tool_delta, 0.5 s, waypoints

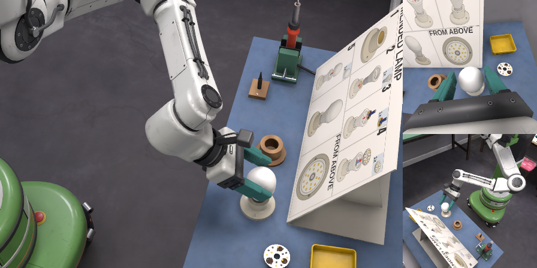R 113 1019 621, 74 67 -4, -6 0 -100, 65. Camera 1126, 0 82 58, 100 0 0

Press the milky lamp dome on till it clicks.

R518500481500500500499
